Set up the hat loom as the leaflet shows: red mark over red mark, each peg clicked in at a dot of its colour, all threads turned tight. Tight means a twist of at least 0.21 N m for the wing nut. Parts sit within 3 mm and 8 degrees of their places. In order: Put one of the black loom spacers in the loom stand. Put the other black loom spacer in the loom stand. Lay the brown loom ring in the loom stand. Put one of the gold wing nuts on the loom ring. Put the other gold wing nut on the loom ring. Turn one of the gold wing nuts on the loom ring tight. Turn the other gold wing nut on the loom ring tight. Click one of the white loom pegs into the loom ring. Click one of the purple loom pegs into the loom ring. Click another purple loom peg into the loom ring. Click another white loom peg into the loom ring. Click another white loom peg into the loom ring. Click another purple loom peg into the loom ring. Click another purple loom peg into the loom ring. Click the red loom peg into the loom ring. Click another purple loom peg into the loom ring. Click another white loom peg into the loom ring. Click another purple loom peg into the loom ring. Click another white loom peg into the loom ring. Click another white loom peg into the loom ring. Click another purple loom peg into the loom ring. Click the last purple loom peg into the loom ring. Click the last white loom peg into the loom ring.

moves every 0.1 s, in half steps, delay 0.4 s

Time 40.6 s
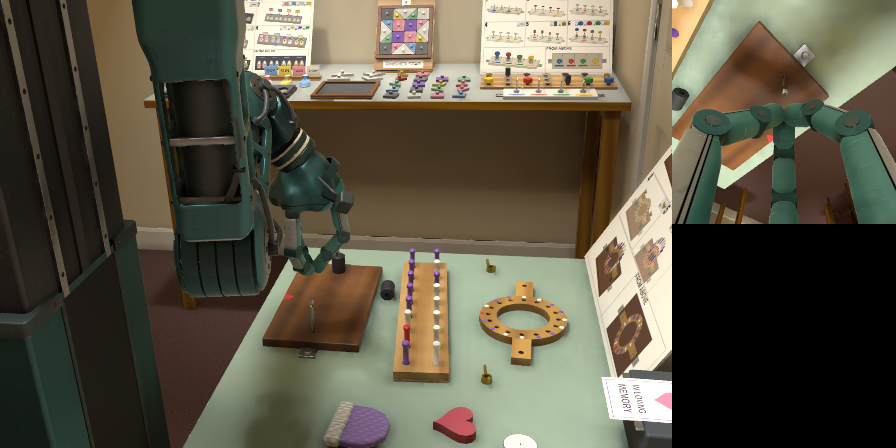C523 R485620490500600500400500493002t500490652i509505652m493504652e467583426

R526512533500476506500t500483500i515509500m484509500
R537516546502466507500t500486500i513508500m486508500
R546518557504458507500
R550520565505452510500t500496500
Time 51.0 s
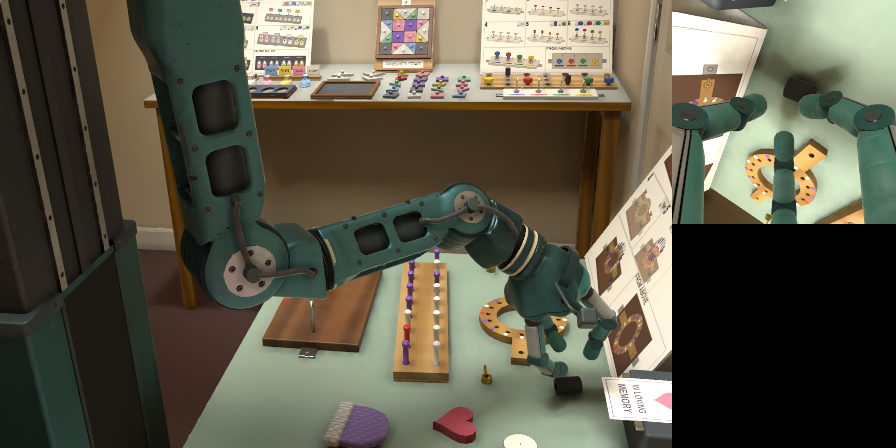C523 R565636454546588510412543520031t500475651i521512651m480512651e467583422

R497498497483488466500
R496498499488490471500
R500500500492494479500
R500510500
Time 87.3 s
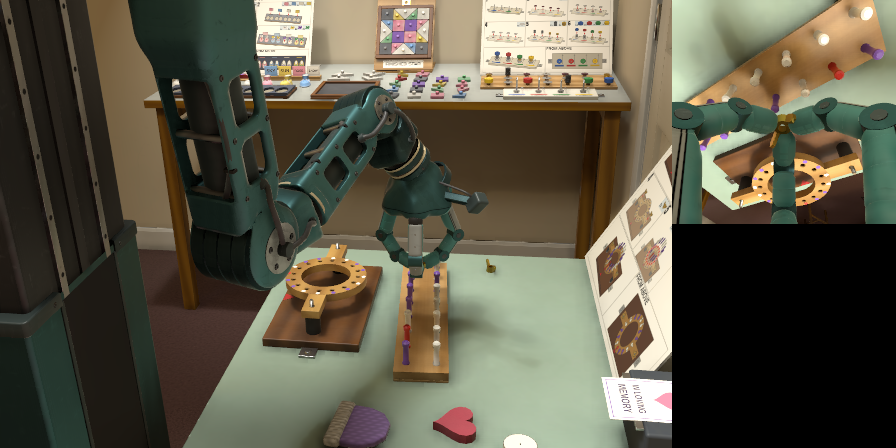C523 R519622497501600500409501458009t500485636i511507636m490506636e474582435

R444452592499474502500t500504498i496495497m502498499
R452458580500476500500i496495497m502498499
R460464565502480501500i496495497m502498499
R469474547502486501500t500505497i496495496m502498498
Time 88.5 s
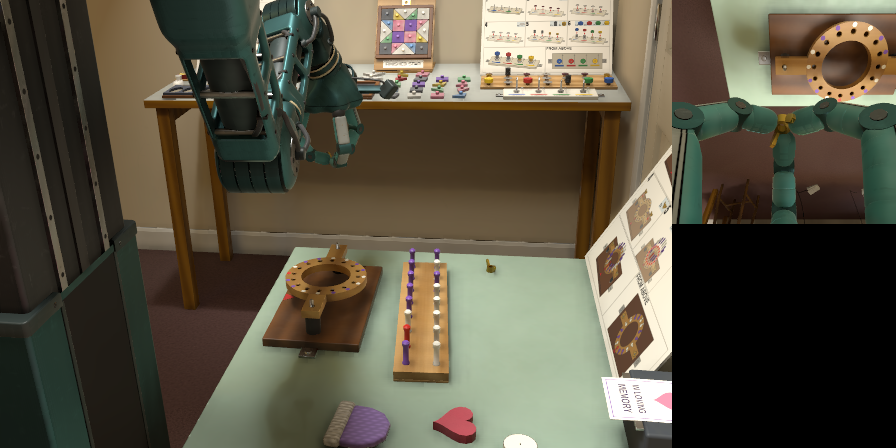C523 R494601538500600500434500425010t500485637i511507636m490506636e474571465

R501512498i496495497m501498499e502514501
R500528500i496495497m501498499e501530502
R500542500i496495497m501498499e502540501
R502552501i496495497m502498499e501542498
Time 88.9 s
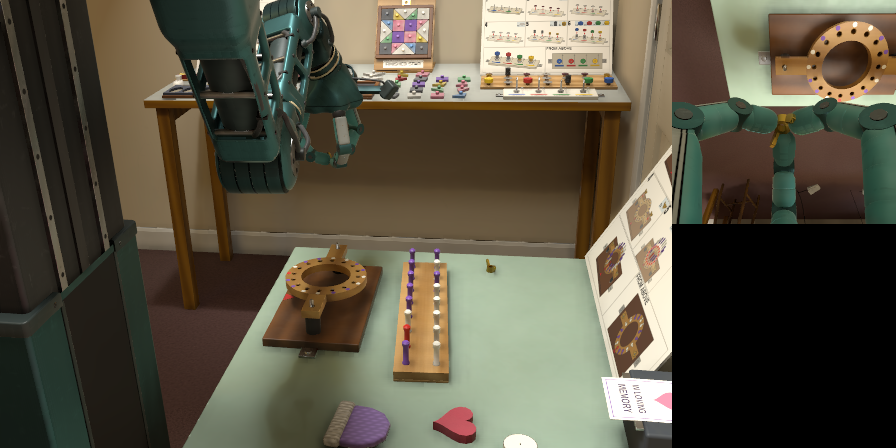C523 R494601538500600500434500425010t500485637i511507636m490506636e474572465

R500552500i496495497m502498499e501542496
R500542500i496495497m502498499e500540500
R500536500i496495496m502498498e501540502
R500540500i496495496m502498498e502542501
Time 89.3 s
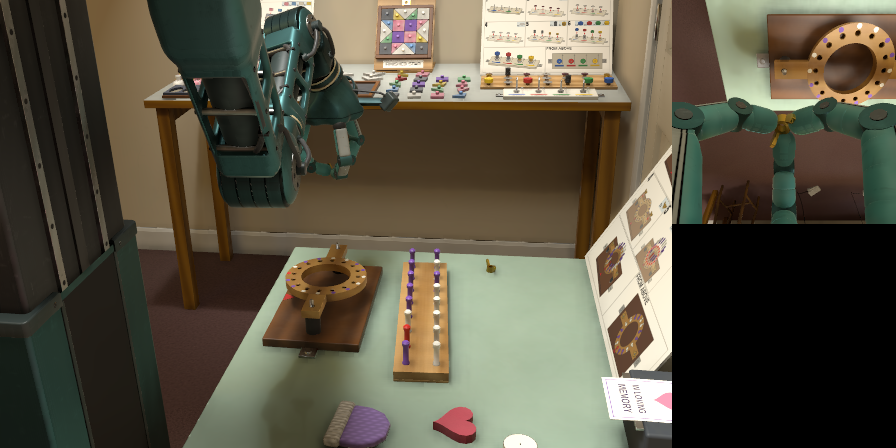C523 R494610538500600500434500425010t500485636i511507636m490506636e474579465

R500540500i496495496m502498498e500542500
R500538500i496495497m501498499e502540501
R500538500i496495497m501498499e501540502
R500536500i496495497m501498499e501540502
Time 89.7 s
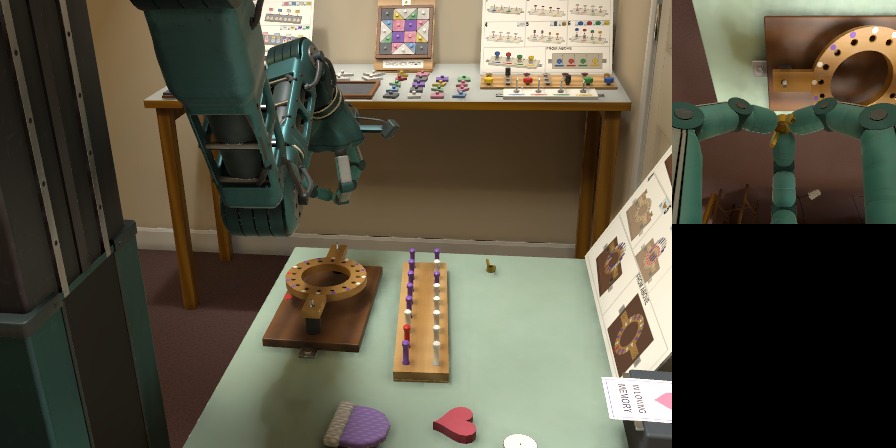C523 R494619538500600500434500425010t500485636i511507636m490506636e474588464

R500524500i496495497m501498499e501534504
R500510500i496495497m501498499e501518504
Ri496495497m501498499
Ri496495497m501498499
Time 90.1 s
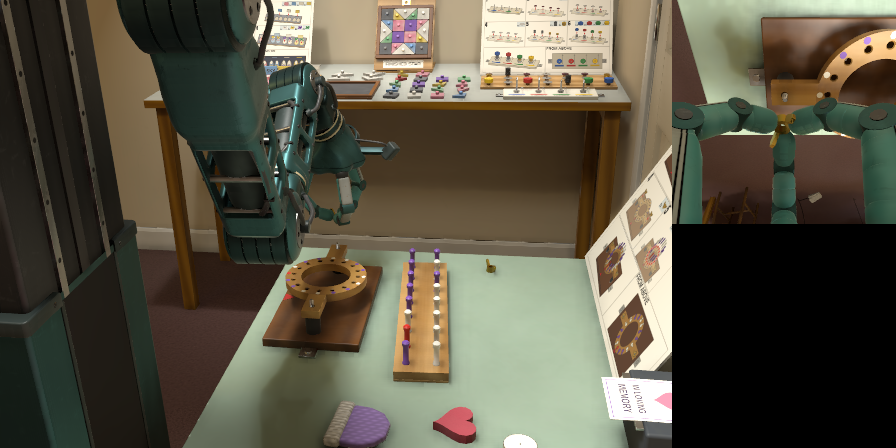C523 R494627538500600500434500425010t500485636i511507636m489506636e474597465

Ri496495497m501498499
Ri496495496m501498499
R500500500i496495496m501498499
R500492500499498502500i496495497m501498499
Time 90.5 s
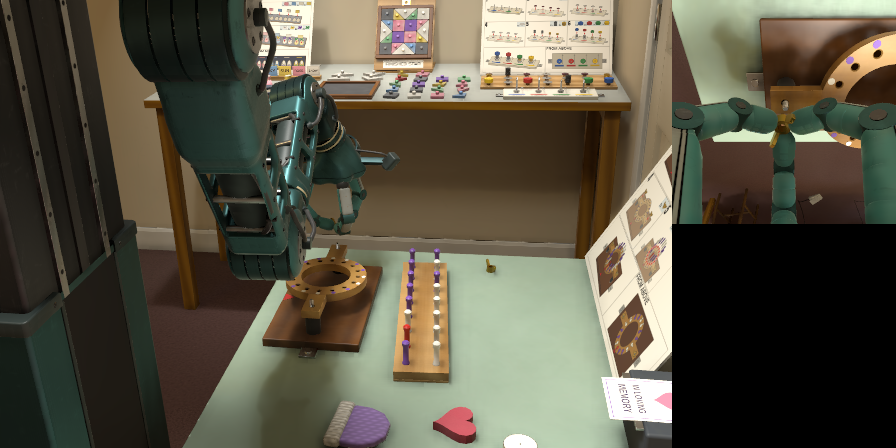C523 R494629538500600500434500425010t500485636i511506636m489506636e474600465

R501486498i496495497m501497499
R501496498i496495497m501497499
R500512500i496495497m501497499
R500514500i496495497m501497499
Ri496495496m501497498
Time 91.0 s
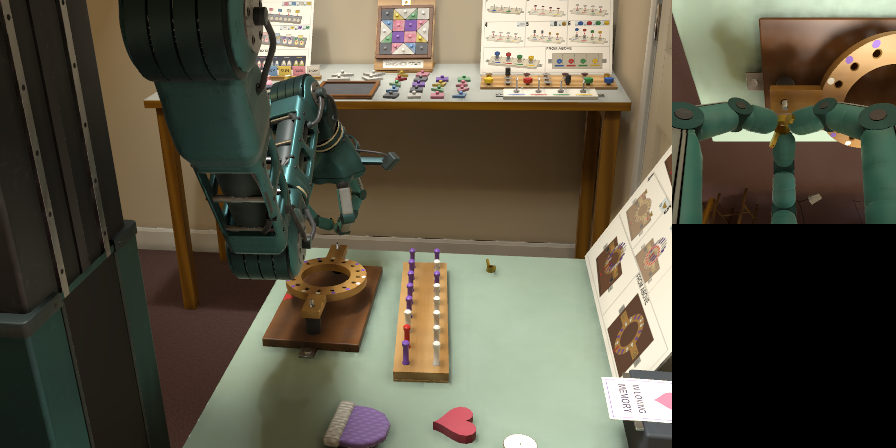C523 R494628538500600500435500424010t500485636i511506636m489506636e474599466

Ri496495496m501497498
Ri496495496m501497498
R498502499i497495496m501497499
R496510499i497496496m501497499
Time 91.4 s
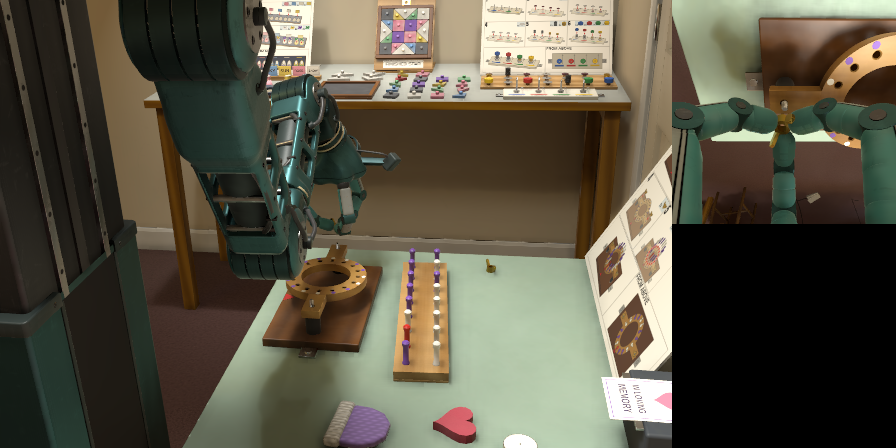C523 R494629537500600500435500424010t500485636i511506636m489506637e474600465

R495522496i497496496m501497499
R497526497i496495497m501497499
R500522500i496495497m501497499
R500518500i496495497m501497499
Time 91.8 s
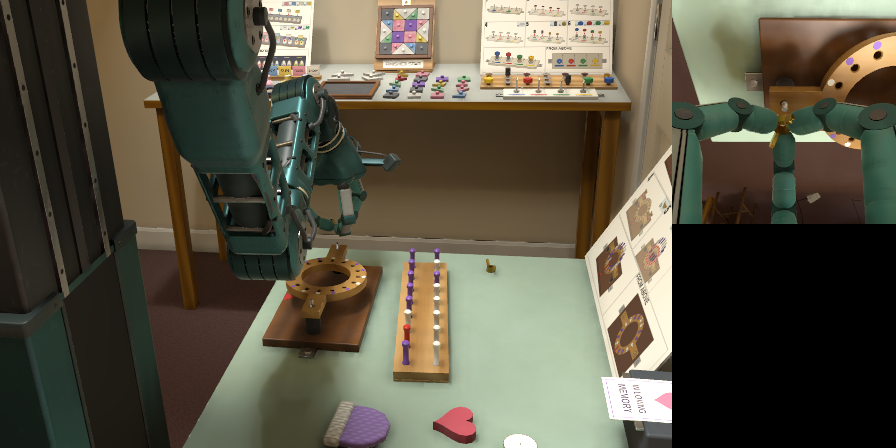C523 R494630537500600500435500424010t500485636i511506636m489506636e474600465

R500516500t500505496i496495497m501497499
R500512500i496495497m501497499
R500508500t500504497i496495497m501497499
Ri496495497m501497499
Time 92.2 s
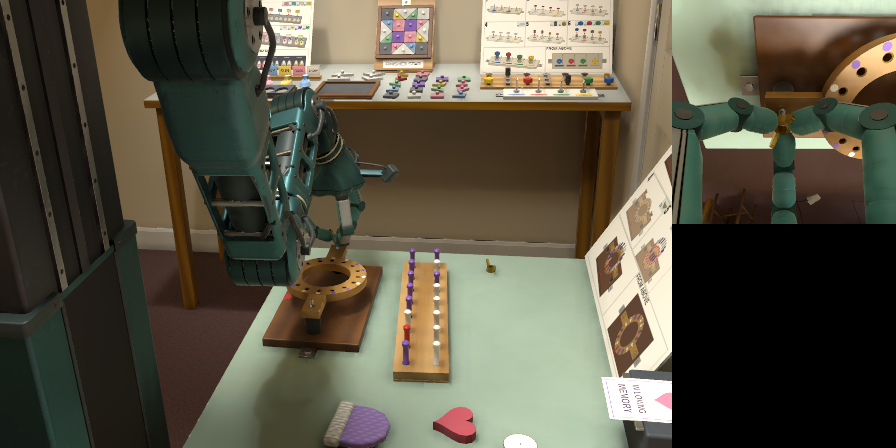C523 R493635537500600500435500424010t500485636i511506636m489506636e473601463

Rt500505497i496495496m502497498
Ri495495496m503496498
Rt500506496i494494495m504496497
Rt500504498i496496497m503497498
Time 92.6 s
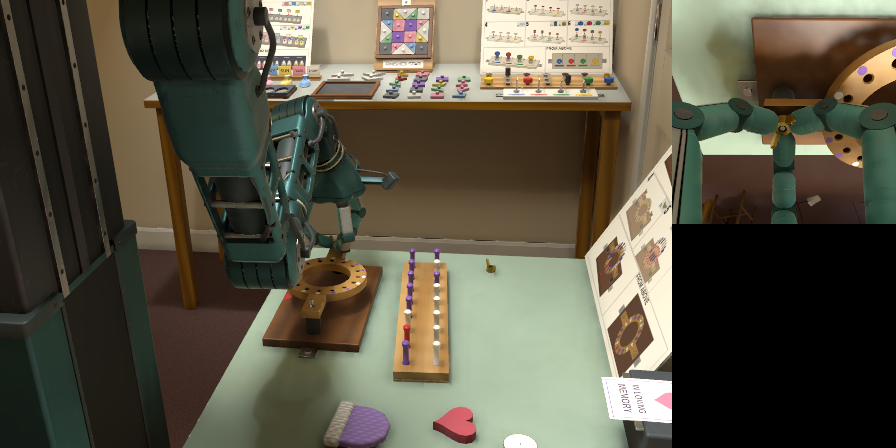C523 R493637537500600500435500424010t500485636i511506636m489506636e473601462

Rt500501499i498498499m501499499
Rt500499500i501500500m499500500
Rt500499500i501501500m498501500
Rt500498500i502501500m498501500
Rt500498500i502501500m497502500
Rt500494500i506503500m493504500
R500500500t500496500i506504500
Ri504502501m496502501
hold
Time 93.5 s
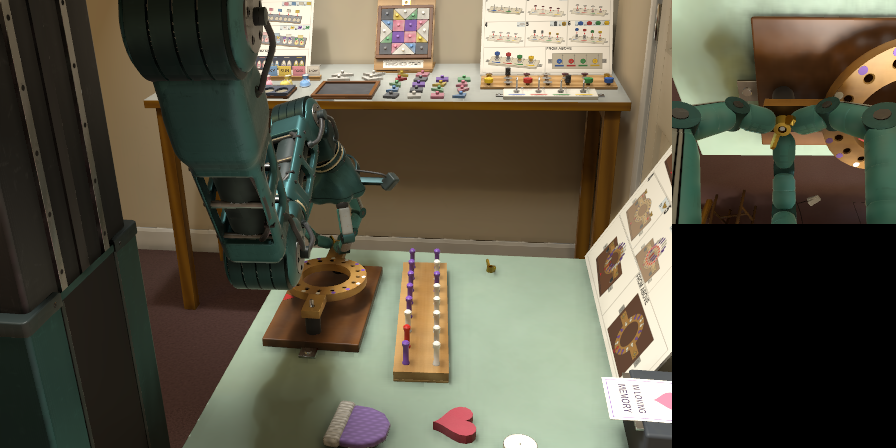C523 R493637537500600500435500424016t500482636i514508636m487508636e473601462

R500496500t500500501
R500478500
R504458499500502500500
R531462501500508500500
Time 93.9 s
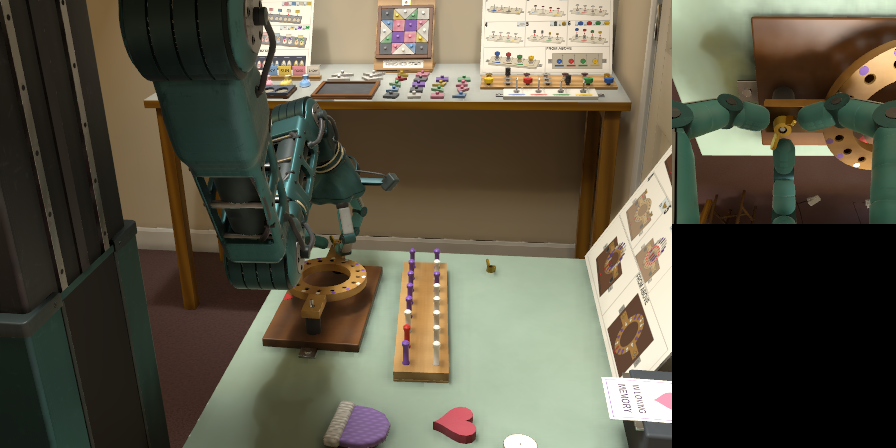C523 R493637537500600500435500424026t500479636i518511637m482511637e473601462

R564480502500514500500
R591500504500518500500
R608512502498520499500
R612516503500522500500
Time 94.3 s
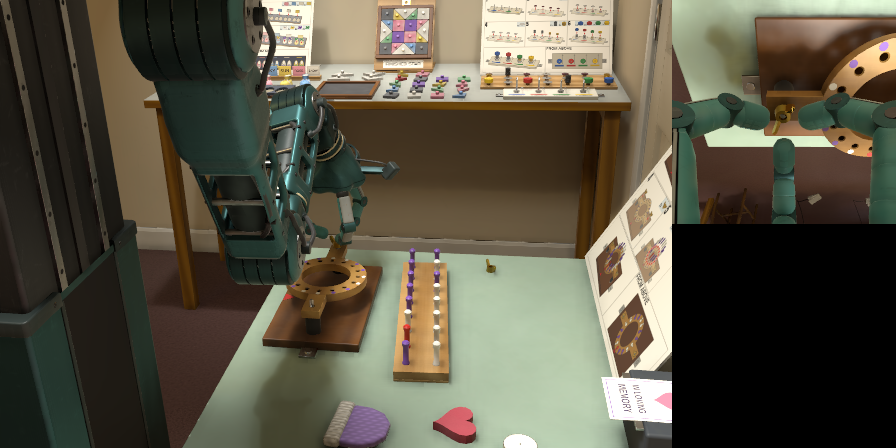C523 R496631537500600500433500426026t500479637i518511637m482511637e474600465

R612518503500524500500
R612518503501524498500
R612518503501522498500
R608518502501522498500
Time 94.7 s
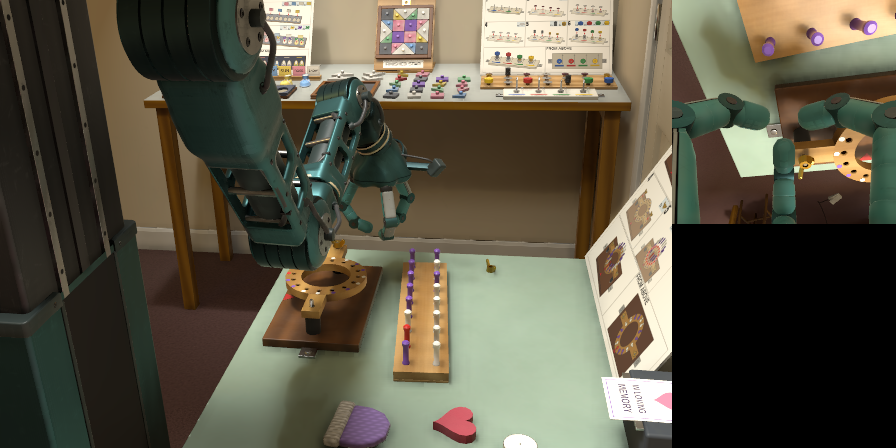C523 R518632538499600500423499437026t500479637i518511637m482511637e484596468

R599518502502520499500
R580520503502516499500
R562520502501514498500
R539518501501510498500
